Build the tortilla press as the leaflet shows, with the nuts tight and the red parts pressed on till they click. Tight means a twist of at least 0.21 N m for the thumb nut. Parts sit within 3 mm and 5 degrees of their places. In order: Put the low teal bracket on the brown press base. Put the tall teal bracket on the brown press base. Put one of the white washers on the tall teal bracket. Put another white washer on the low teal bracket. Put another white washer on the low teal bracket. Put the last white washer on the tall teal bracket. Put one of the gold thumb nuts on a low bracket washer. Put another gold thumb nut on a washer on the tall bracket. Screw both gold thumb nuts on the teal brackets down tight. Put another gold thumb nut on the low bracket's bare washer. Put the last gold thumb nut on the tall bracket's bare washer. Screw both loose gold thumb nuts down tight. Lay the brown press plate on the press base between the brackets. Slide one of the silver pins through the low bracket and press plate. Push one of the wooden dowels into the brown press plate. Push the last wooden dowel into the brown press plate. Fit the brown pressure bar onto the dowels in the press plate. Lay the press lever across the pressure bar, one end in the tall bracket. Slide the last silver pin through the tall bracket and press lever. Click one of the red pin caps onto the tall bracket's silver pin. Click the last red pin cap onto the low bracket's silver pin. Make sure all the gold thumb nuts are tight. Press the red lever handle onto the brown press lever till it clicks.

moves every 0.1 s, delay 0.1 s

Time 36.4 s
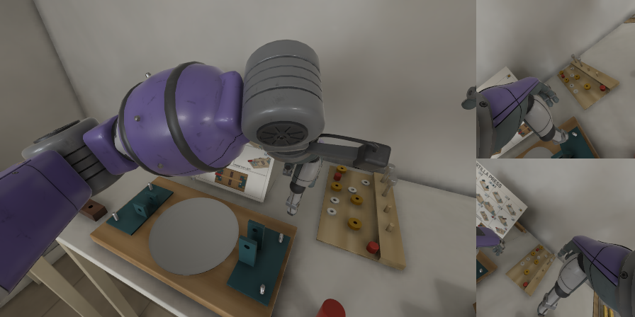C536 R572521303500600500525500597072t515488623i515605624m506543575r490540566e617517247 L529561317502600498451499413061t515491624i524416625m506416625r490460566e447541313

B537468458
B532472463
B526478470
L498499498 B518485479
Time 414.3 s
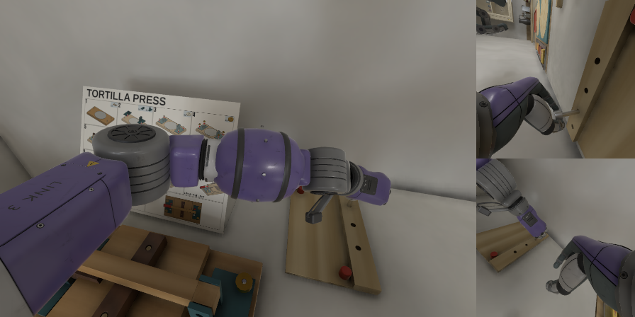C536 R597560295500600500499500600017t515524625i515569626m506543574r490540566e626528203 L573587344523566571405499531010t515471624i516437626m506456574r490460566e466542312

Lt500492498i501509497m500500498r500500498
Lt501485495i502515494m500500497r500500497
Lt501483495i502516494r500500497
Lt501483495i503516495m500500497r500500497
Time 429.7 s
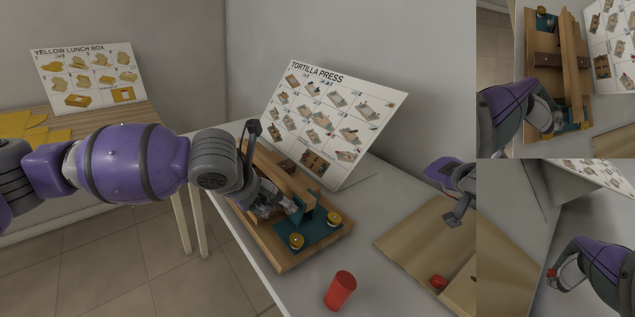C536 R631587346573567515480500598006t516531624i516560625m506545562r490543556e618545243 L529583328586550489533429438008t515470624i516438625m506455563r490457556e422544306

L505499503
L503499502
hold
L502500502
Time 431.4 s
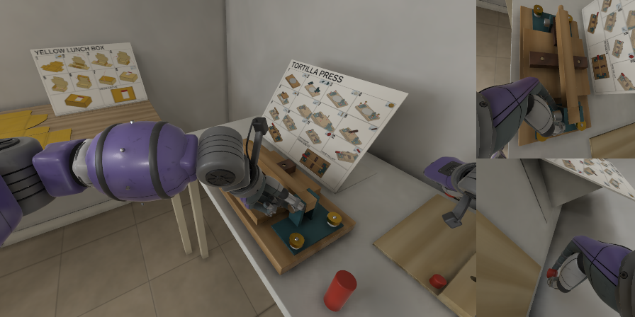C536 R631587346573567515480500598006t515531624i515560625m506545562r490543556e618545243 L531582329586550489534429438017t515476625i515432625m506456568r490460563e425544307

Lm500500502
L500498500m500500502
L497493499m500500502r500500501
L495489498m500500502
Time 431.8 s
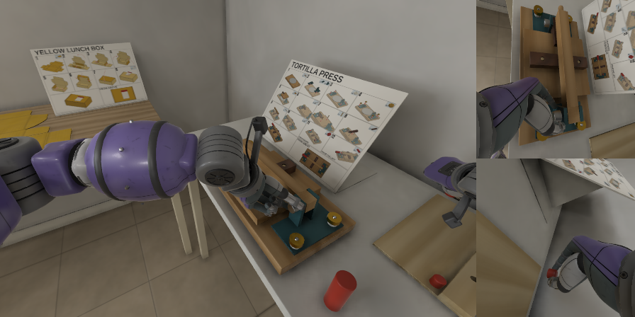C536 R631587346573567515480500598006t515531624i515560625m506545562r490543556e618545243 L531582329586550489534429438019t515475625i515427626m506456571r490460565e424544307

L493488496i500503500m500500503
L495490497i500504500
L498495498
hold
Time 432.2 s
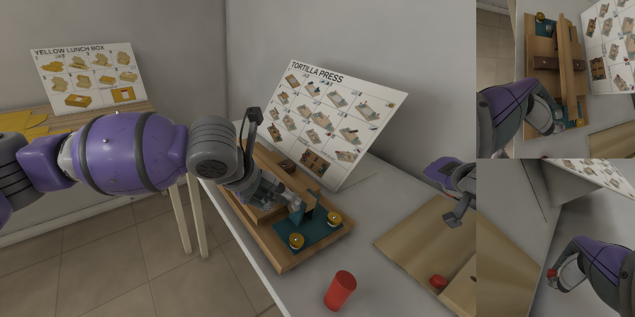C536 R631587346573567515480500598006t515531624i515560625m506545562r490543556e618545243 L528577328586550489533429438018t515475625i515429626m506457574r490460566e422542306

Li500501500
hold
R493499500499500503500 L498501499505502507500t500493500i500507500e506491504
R480497499497499509500 L496502496513505520500
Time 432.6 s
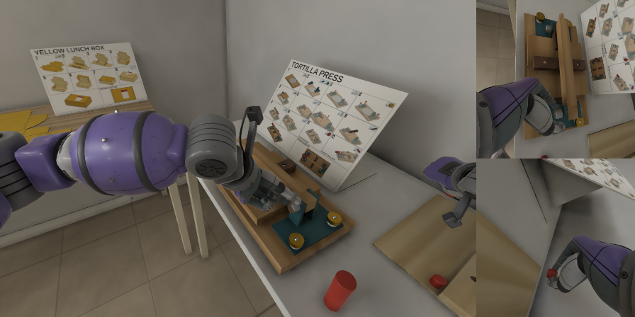C536 R630587346572568515480500598006t515531624i515560625m506545562r490543556e618545243 L528577327584553490535432436016t515474625i515431626m506456574r490460566e423540306

R466495498493499517500 L496502493520507528500t500493499i500507499
R454495498489499525500 L495503491524507530500t500494499i501507499
R446493499487498530500 L496502493520505523500t500495500i501506500e531483510
R444494498485498533500 L498501497510502511500i500504500
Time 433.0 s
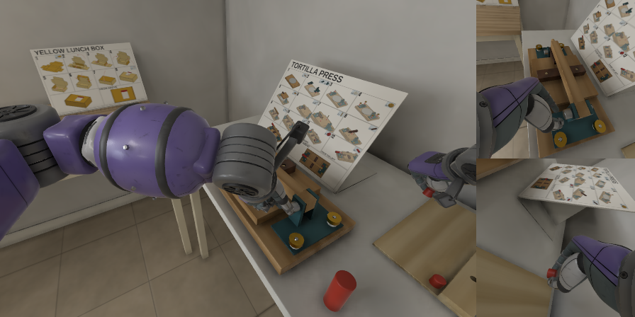C536 R613586345550586507477506597006t514531624i515560625m506545562r490543556e617543246 L525579325559581502547467418004t515467624i516439625m506456574r490460566e433534311

R444494498484498534500 Lt500496500i500504500
R444496499483498534500 Lt500495500i500505500
R445496500482498533500 Lt500495500
R444497499482498533500e479504528 Lt500495500i501505500
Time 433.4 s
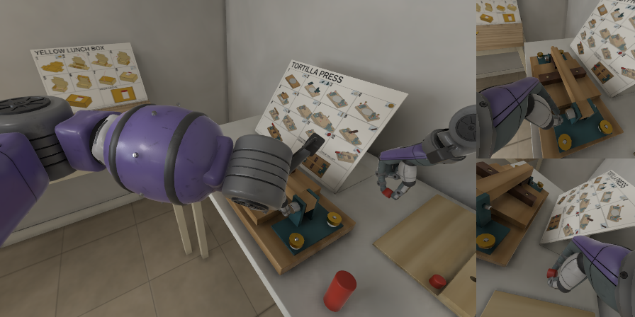C536 R584584343497598480467518593006t514531624i515560625m506545562r490543556e609543259 L524580325554584506548474416000t515461625i516445626m506456574r490460566e437532312

R445498499482498531500 Lt500497499i501504499
R445497499482498530500 Lt500492497i501509497m500500498r500500499
R449498499483498526500 Lt501486495i502515495m500500497r500500497
R461500499488499518500 Lt500494498i501506498m500500497
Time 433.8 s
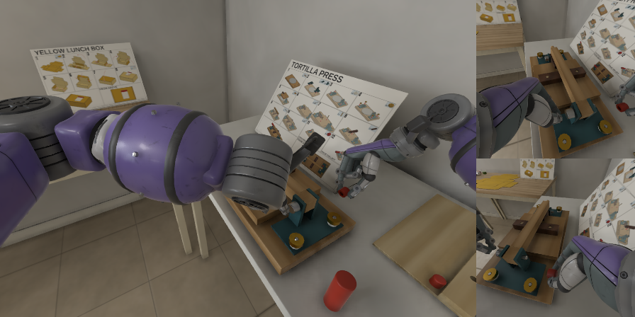C536 R562583341462582458456524587006t514531624i515560625m506545562r490543556e601546267 L525580325554584506548474416000t515459624i517448625m506456573r490460565e437532312

R474500499493500511500 Li501505499m500500497r500500497
R489500499497500504500 Lt501496499i501504499m500500497r500500497
R498500499499500501500 Lm500500497
Lr500499498
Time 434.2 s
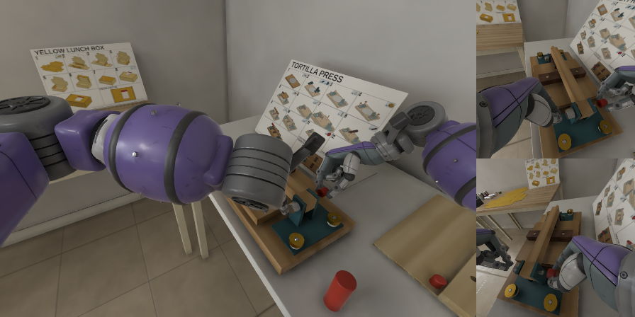C536 R552582341452572450452526584006t514531624i515560625m506545562r490543556e595549272 L525580325554584506548474416000t515459624i517448626m506456569r490460561e437532312

Lt500495498
Rt503516495 Lt500495498r500499500
hold
L502502501
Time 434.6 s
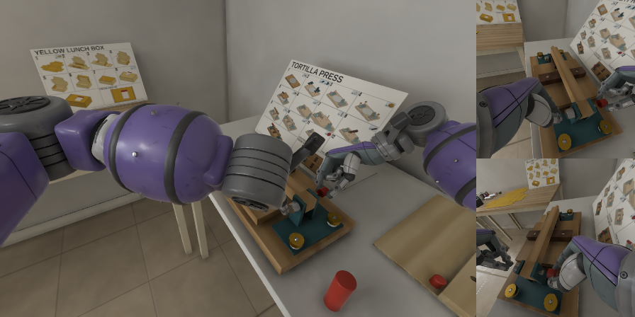C536 R552582341451572450452526584006t515531624i515560625m506545562r490543556e595549272 L525580325554584506548474416000t515459624i517448626m507456568r490459560e437532312

R499500499 L505506504500501500500t500496498
R498501499 L507507504
R497501499 L505504503i501503499
R497500498 L503501502
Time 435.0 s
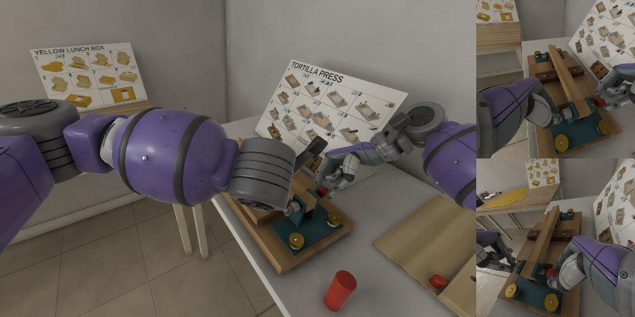C536 R551582340451572450452526584006t516531624i516560625m506545562r490543556e595549272 L527582326554584505548474416000t515460624i517449626m507456568r490458561e439533312

L502500501
R499499499 L502500501
R498500499 L502500501
R497500499
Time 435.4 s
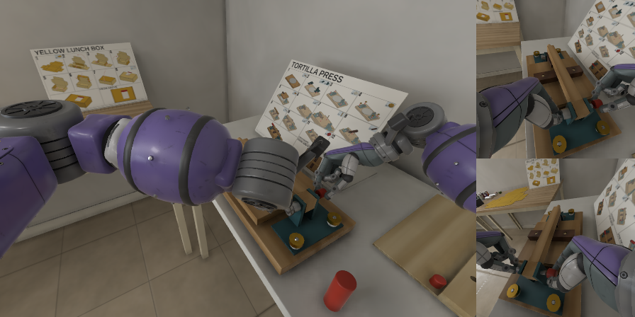C536 R550582340451572450452526584006t516531624i516560625m506545562r490543556e595550271 L527582327554584505548474416000t515461624i518450625m507456568r490458561e440533313

R497500499 Lt500495498i500501499
R497500498
R497500498 Lt500496498m500500501
R497500498 Lt500496499r500500501
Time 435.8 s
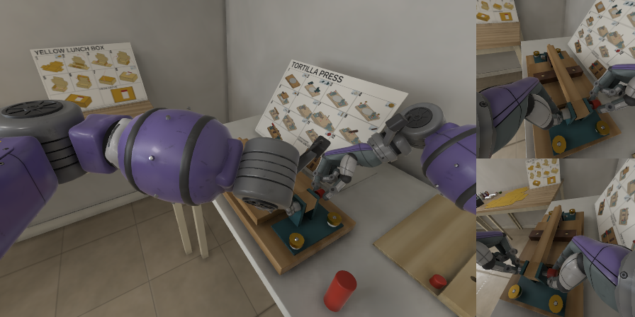C536 R549582339451572450452526584006t515531624i516560625m506545562r490543556e596550271 L528582327554584505548474416000t515461624i518450625m507456568r490458561e440533313

Lt500495499
hold
Lt500495499i500499500
Lt500496499
Lm500500501r500501501
Li500499500m500500502
Lt500497498r500501501
Lr500500501
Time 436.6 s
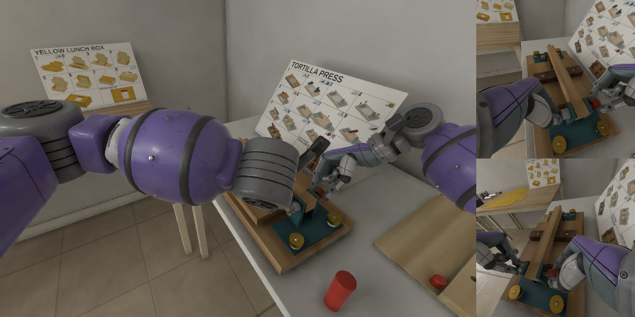C536 R549582339451572450452526584006t514532624i515560625m506545562r490543556e596550270 L527582327554584505548474416000t514461624i517450625m506456570r490459562e440533313

Lt500496498
Lt501495498i501500499m500500499r500499500
R500501499 Lr500500499
R501501500 Lt500495499m500500498r500500498
R503500502t502514496i502486495
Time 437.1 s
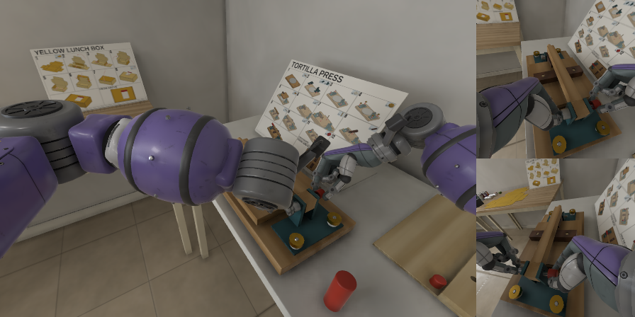C536 R549582339451572450452526584006t514532624i516560625m506545562r490543556e596550270 L527582327554584505548474416000t515461623i518450625m506456570r490459563e440533313

R505500503t502509498i502491498
R505500503t501507498i501493498 Lm500500499
R505500503m500500501
Rr500500501
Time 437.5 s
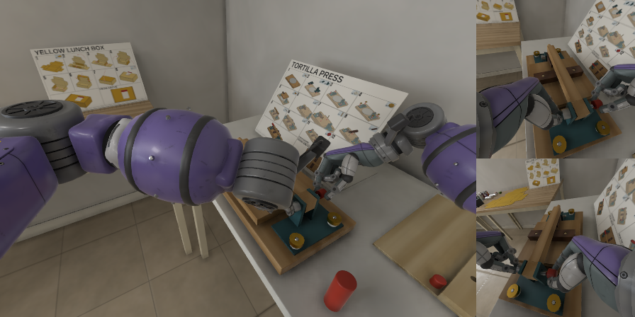C536 R551582340451572450452526584007t515531624i516561626m506545562r490543556e595550271 L527582327554584505548474416000t514461624i518450625m506456569r490459561e440533313

Rm500500502
Lt500496498
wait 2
R500500499
R499501499500499500500
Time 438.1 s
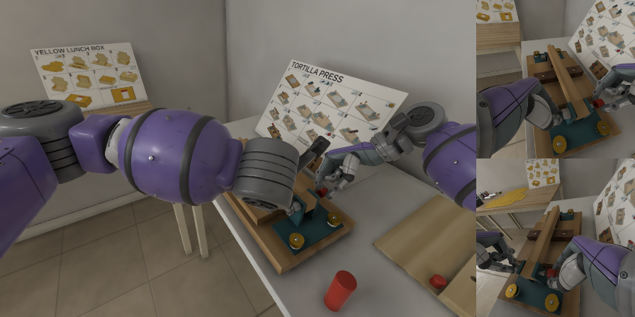C536 R551582340451572450452526584007t515531624i515561626m506545564r490543557e595550272 L527582327554584505548474416000t514461623i518450625m507456568r490459561e440533313

R498501499
R498501499500499500500
R498501498 Li500499500
R498500498500499500500
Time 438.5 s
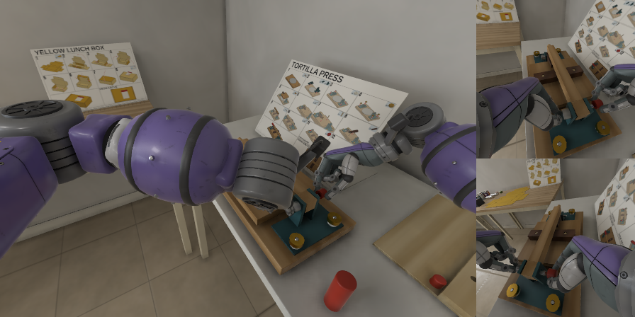C536 R551583340452572450451526583007t515531624i515561626m506545564r490543557e595550272 L527582327554584505548474416000t514461623i518450625m507456568r490459561e440533313

R498500498
R497500499
R497500499
R497500498
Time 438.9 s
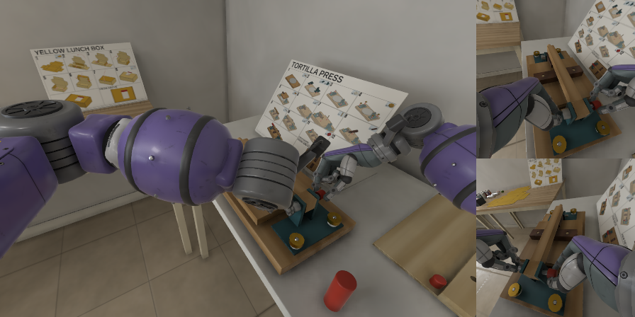C536 R549583339453572449450526583007t515531624i515561626m506545564r490543557e595550271 L527582327554584505548474416000t514461623i518450625m507456568r490459561e440533313

hold
hold
R500500500
hold
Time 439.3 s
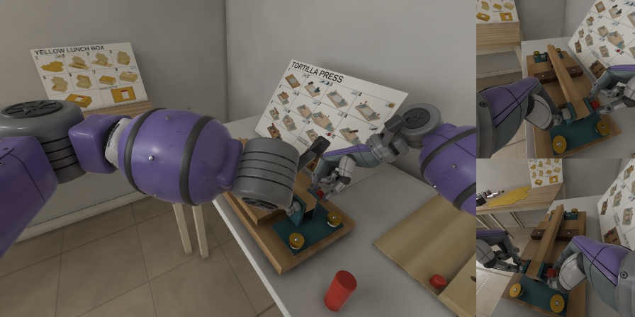C536 R549582338453572449450526583007t515531624i515561626m506545564r490543557e595551271 L527582327554584505548474416000t514461623i518450625m507456568r490459561e440533313

hold
R499500499
R497499499
R497499498
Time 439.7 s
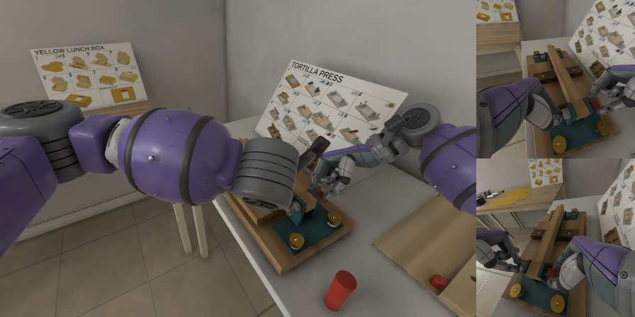C536 R548582338453572449450526583007t515531624i515561626m506545564r490543557e596551271 L527582327554584505548474416000t514461623i518450625m507456568r490459561e440533313

hold
R499500499
hold
hold
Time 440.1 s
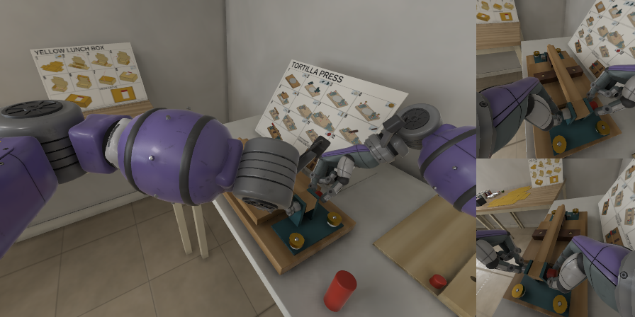C536 R547582338453572449450526583007t515531624i515561626m506545564r490543557e596551270 L527582327554584505548474416000t514461623i518450625m507456568r490459561e440533313

hold
Rt500504499i500496499
Rt500499500i500499500 Lt500497499
Ri500501500
Rt500498500i500502500
Rt500498500i500502500
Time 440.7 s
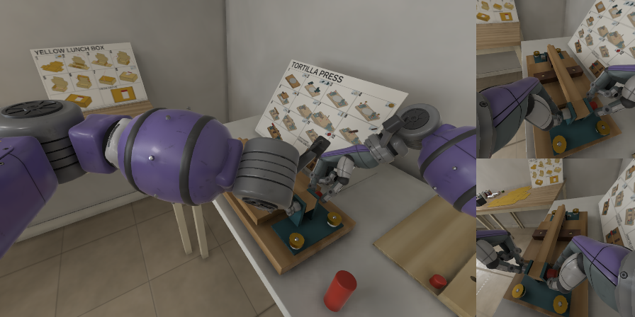C536 R547582338453572449450526583009t515529624i515562626m506545564r490543557e596551270 L527582327554584505548474416000t514461623i518450625m507456568r490459561e440533313

Rt500497500i499503500
Rt500498500i499504500m500500502r500499502 Lt500496499
Rt501500500m500501503r500499505
Rt500501500m500499506r500499505
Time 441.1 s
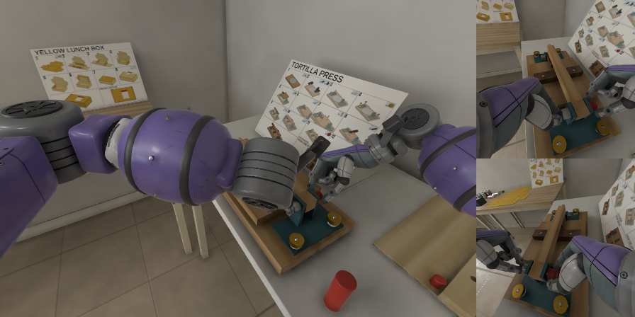C536 R547582338453572449450526583013t515527624i515565626m506545565r490543557e596551270 L527582327554584505548474416000t514461623i518450625m507456568r490459561e440533313

Rm500499504r500499505
Rm500500503r500498504
Rm500500502r500499503
R503500502m500500502r500499502
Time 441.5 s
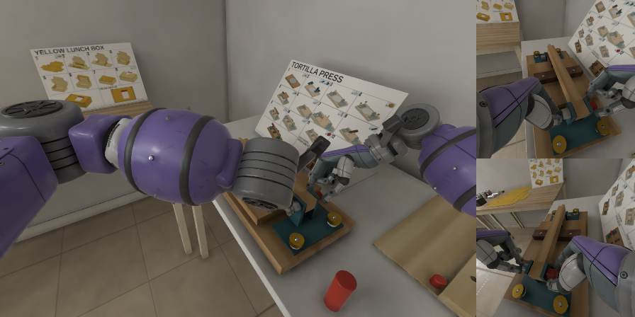C536 R547582338453572449450526583013t515528624i515567626m507544570r490541564e596551270 L527582327554584505548474416000t514461623i518450625m507456568r490459561e440533313

R507500504m500500502
R509500506m500500502
R508500505
R506500503
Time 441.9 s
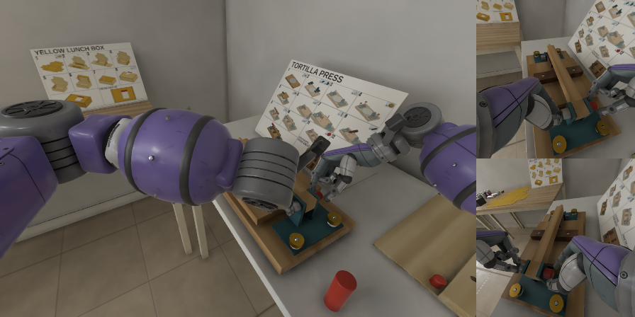C536 R550582339452572449450526583013t515528624i515567626m507544572r490540566e595550271 L527582327554584505548474416000t514461623i518450625m507456568r490459561e440533313

R503500502m499500501
hold
hold
hold
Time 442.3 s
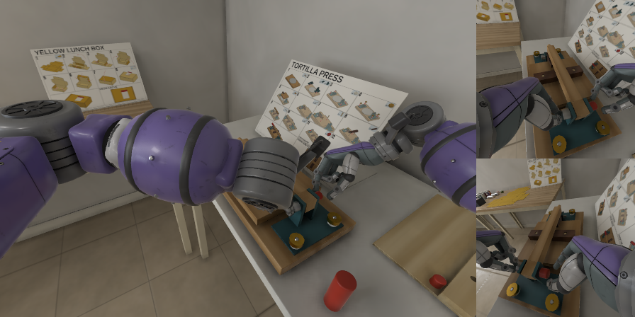C536 R551582340453572449450526583013t515528624i515567626m506544574r490540566e594550272 L527582327554584505548474416000t514461623i518450625m507456568r490459561e440533313

Rt500505500i501493499
hold
Ri501494500
Rt500504500i500496500
Rt500504500i500496500
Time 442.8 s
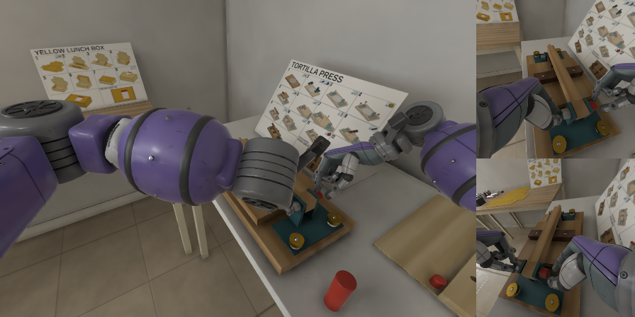C536 R551582340453572449450526583005t515532624i516561625m506544574r490540566e594549272 L527582327554584505548474416000t514461623i518450625m507456568r490459561e440533313

Rt500504500i501495500
Rt500504500i501495500
Rt500504500i501495500
Rt500504500i500495500
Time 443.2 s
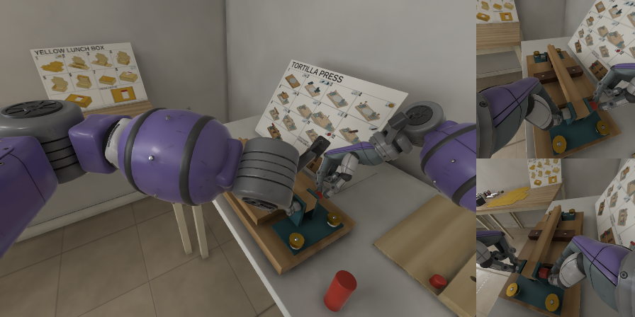C536 R551582340453572449450526583000t515537624i517555626m506544574r490540566e594549272 L527582327554584505548474416000t514461623i518450625m507456568r490459561e440533313

Rt500504500
Rt500504500
Rt500504498i501494498
Rt501509497i502490497m501499498r500501498
Rt500505498i501494498m501500497r500500497
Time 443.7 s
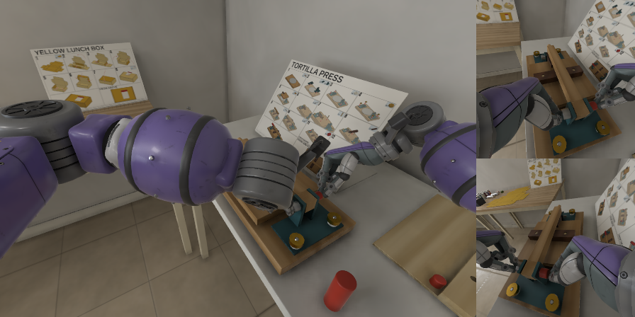C536 R551582340453572449450526583000t515540624i517551626m506544574r490540566e594549272 L527582327554584505548474416000t514461623i518450625m507456568r490459561e440533313

R499500499r500500497
R498500499m500500497r500500497
R497501499t500504499m500500497r500501498 L502500501
R496501498r500501498e503498498 L504500502
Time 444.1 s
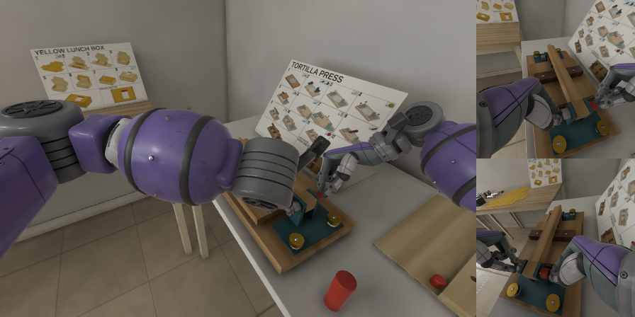C536 R551582340453572449450526583000t515540624i517551626m507544570r490540562e595550272 L527582327554584505548474416000t514461623i518450625m507456568r490459561e440533313

R495500497 L506499503
R494500496500500500500t501509497i502491497 L508499504
R492501495t502512495i503487495m500500498r500501498 L509499504
R491502495t502512496i502487495m500500497r500501497 L510499505i501498500
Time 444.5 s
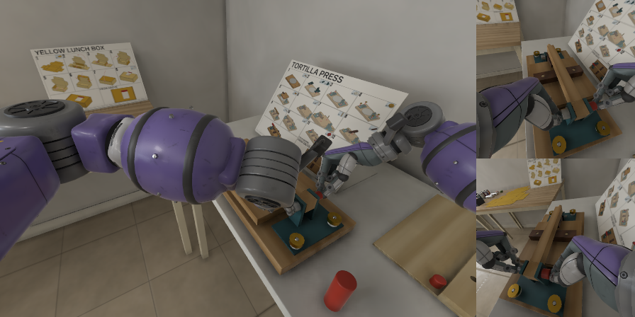C536 R550582339453573450451526584000t514540624i517551626m507544568r490541560e596549271 L528582327553584505548474416000t514461623i517450625m507456568r490459561e441533313

R491502495 L510499505t500497498
R490502494m500500497r500501498 L511499505
Rm500501498r500501498
Rm500501498
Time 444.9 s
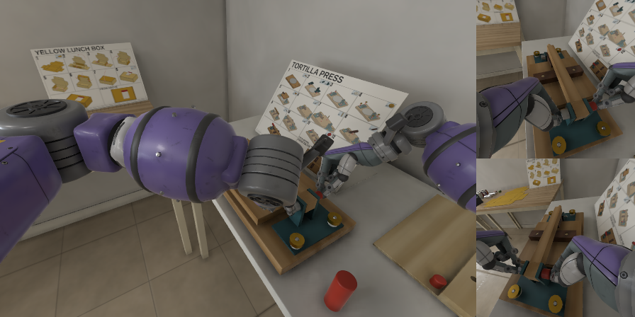C536 R550582339453573451452526584000t513541624i517551625m507544565r490542557e597549271 L528582327553585505549474417000t514462623i517451625m507456568r490459561e441533313

R492502496 L509499504
R496502498 L506499502
R500502499 L503499500
R504502501 L499499499
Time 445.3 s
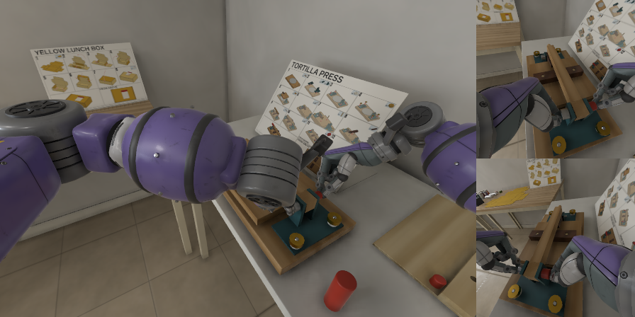C536 R550582339452572450451526583000t514541624i517551625m507545563r490543556e596549271 L528582327554584505548474416000t514461623i517450625m507456568r490459561e441533313

R505501502 L498500498i501499500
hold
hold
L499500500i500498500
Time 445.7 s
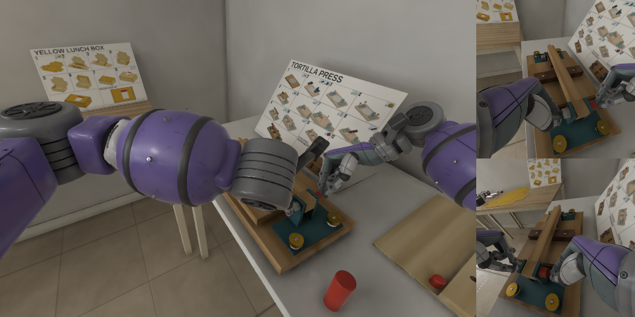C536 R551582340452572449451526583000t514541624i517551625m507545563r490543556e595549272 L527582326554584505548474416000t514461623i519451625m507456568r490459561e439534313

Li500498500
Li500498500
hold
Rt502504498i501495498m500499502r500499502
Rt501493499i499508500m500500506r500499505
Rt501485500i499518501m500499510r500497509
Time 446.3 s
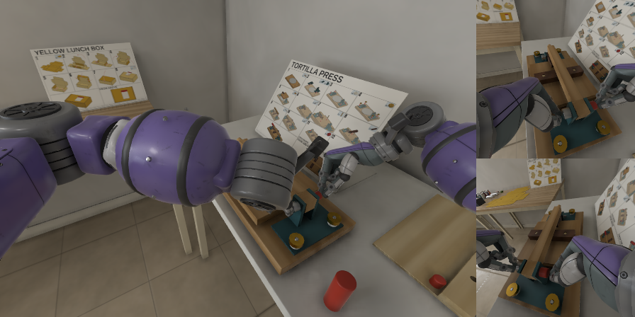C536 R551582340453572449451526583000t514540624i517552625m507544565r490542558e595549272 L527582326555584505548474416000t514461623i519451625m507456568r490459561e439534313

Rt501485500i499517500m500499509 Li500499500
Rr500499505 Lt501496500
Rt500496500i499504500
Lt501496499
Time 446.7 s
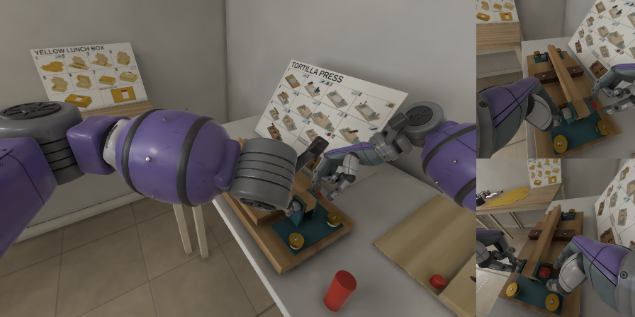C536 R551582340453572449451526583015t515526624i516568625m507543574r490540565e595549272 L527582326554584505548474416000t514462623i519451625m507456568r490459561e439534313

hold
Li500498500
Rt500501501 Li500498500
Li500498500
Rt500501500 Li500498500
R496500498 Li500498500
R492500495 Li500498500
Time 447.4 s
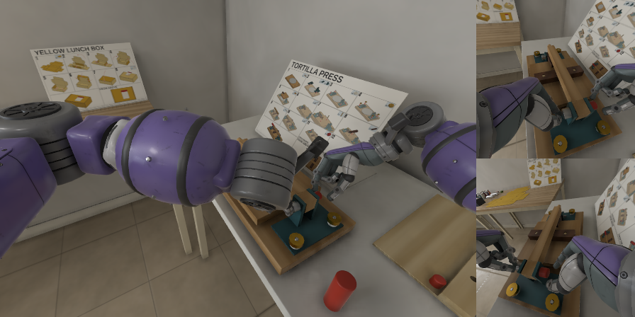C536 R551582340453572449451526583015t515526624i515569626m507543574r490540566e595549272 L527582326554584505548474416000t514461623i519451625m507456568r490459561e439534313

R491500494 Li500498500
R493500495 Li500498500
R496500498 Li500498500
Li500498500
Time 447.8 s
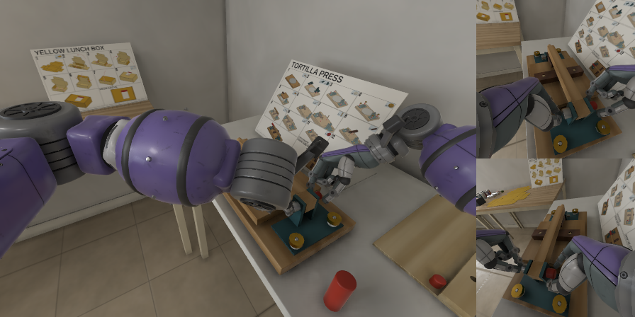C536 R547582338453572450451526583015t515526624i515569626m507543574r490540566e596550270 L527582326555584505548474416000t514461623i519451625m507456568r490459561e439534313

R499500500 Li500498500
Li500498500
Rt500502500i500496500 Li500498500
Rt500504500i500494500 Li500498500
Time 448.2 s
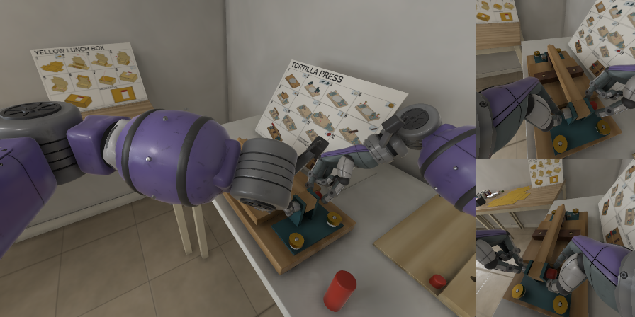C536 R547582338453572449451526583015t515526624i515569626m507543574r490540566e596550270 L527582326554584505548474416000t514461623i519451625m507456568r490459561e439534313

Ri500494500 Li500498500
Rt500503500i501494500 Li500498500
Rt500503500i501494500 Lt500497499i500498500
Rt500499500i500498499 Li500498500
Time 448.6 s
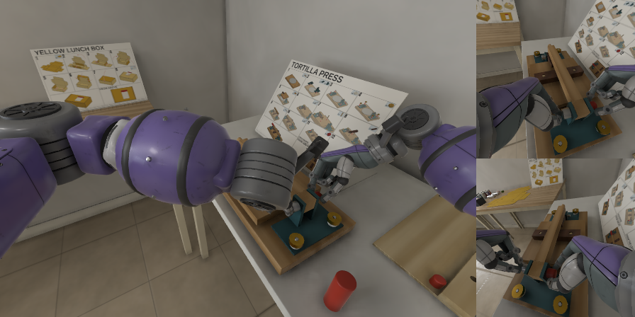C536 R547582338453572449451526583008t515530624i515562626m507543574r490540566e596550270 L527582326554584505548474416000t514461623i519451625m507456568r490459561e439534313

Rt500504499i500494498m500500499 Li500498500
Rt501510497i502490496m500500497r500500497 Li500498500
Rt501514496i502487496 Li500498500
Rm500500497r500500497 Li500498500
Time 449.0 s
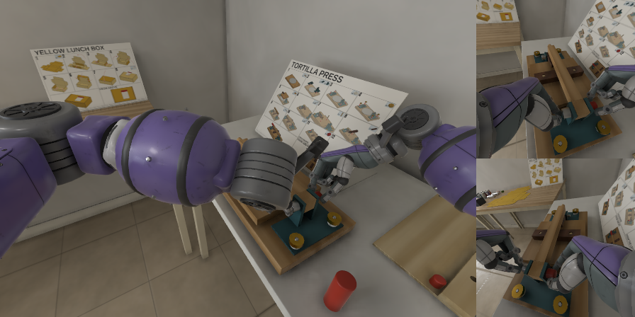C536 R547582338453572449451526583007t515530624i516560625m507543572r490541564e596550270 L527582326554584505548474416000t514461623i519451625m507456568r490459561e439534313

Ri502488496m500500497r500500497 Li500498500
R501500501m500500497 Li500498500
R502500501m500500497r500500497 Li500498500
R503499501 Li500498500
